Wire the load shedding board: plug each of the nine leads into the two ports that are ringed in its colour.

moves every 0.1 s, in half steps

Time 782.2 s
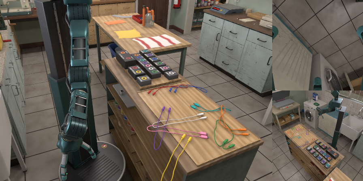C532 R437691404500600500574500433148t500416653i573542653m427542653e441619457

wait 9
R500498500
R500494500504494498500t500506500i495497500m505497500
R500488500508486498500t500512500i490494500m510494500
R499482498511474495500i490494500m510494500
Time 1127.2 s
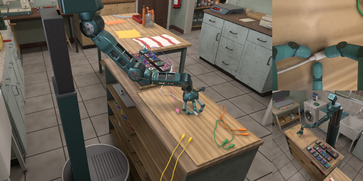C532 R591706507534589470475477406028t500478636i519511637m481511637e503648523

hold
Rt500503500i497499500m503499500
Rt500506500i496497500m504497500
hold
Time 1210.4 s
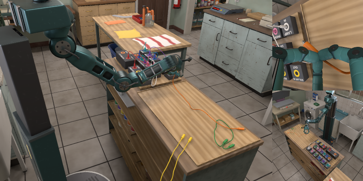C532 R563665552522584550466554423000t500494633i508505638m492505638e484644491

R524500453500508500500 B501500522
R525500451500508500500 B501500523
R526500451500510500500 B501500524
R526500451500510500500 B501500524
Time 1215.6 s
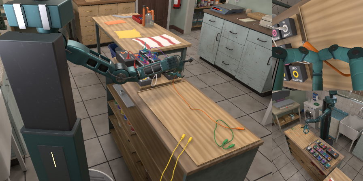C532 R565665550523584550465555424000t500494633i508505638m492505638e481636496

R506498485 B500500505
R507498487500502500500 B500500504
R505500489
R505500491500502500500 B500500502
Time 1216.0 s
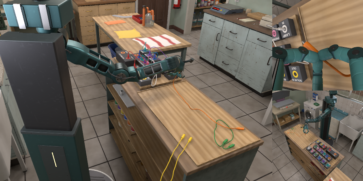C532 R565665549523584550465555424000t500494633i508505638m492505638e481635495

R503500492
R505498489500502500500
R505498487 B501500500
R503500490 B503500499
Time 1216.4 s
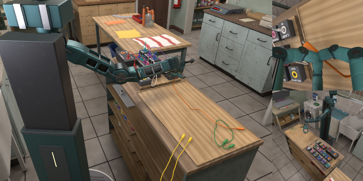C532 R566665547523584549464555424000t500494633i508505638m492505638e482635495

R499500492 B504500499
R499500492 B504500500
R499500490 B505500500
R499500486 B507500500
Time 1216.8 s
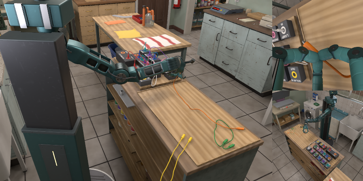C532 R566665547524584549464555424000t500494633i508505638m492505638e482635495

R498500484 B508500500
R498500484 B509500500
R498500482 B510500500
R498500480 B511500500
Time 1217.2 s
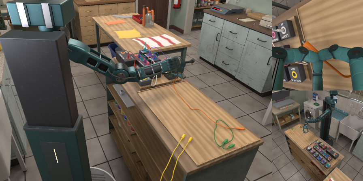C532 R566665547524584549464555424000t500494633i508505638m492505638e482636497

R498500478 B511500500
R497500474 B512500500
R499500472 B513500500
R499500472 B514500500
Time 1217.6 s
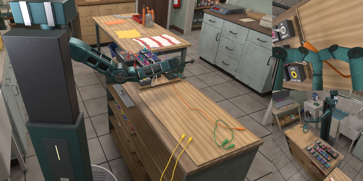C532 R566665546524584549464555424000t500494633i508505638m492505638e481637500

R497500474 B514500500
R497500472 B515500499
R497500468 B516500499
R499500466 B516500500
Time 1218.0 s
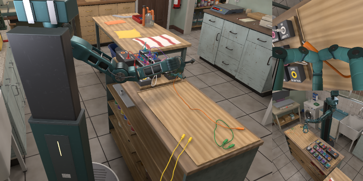C532 R566665546524584549464555424000t500494633i508505638m492505638e481638503

R499500468 B516500500
R499500468 B516500500
R497500466 B517500500
R497500466 B517500500
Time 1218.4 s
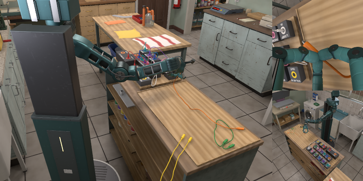C532 R566665546524584549464555424000t500494633i508505638m492505638e482638506

R499500466 B517500500
R499500468 B517500500
R497498466 B517500500
R497498466 B517500500
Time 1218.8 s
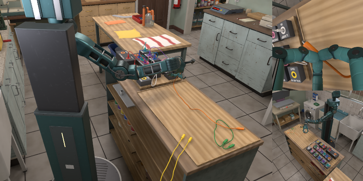C532 R566665546524584549464555424000t500494633i508505638m492505638e482638510

R499500466 B516500500
R499500468 B516500500
R499500468 B516500499
R497500470 B515500499
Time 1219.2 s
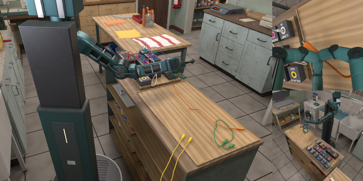C532 R567665546524584549464555424000t500494633i508505638m492505638e482638513

R497500472 B514500500
R497500472 B514500500
R497500474 B513500500
R500498476 B512500500
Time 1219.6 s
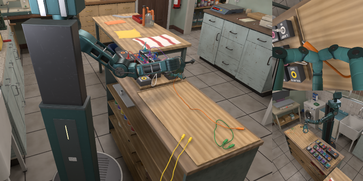C532 R566665546524584549464555424000t500494633i508505638m492505638e482638516

R500498478 B511500500
R498500480 B511500500
R498500480 B510500500
R498500482 B509500500
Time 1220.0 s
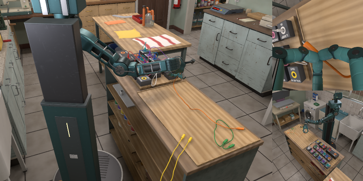C532 R566665546524584549464555424000t500494633i508505638m492505638e483637518

R498500484 B507500500
R499500486 B506500500
R499498488 B505500500
R499498492 B505500500
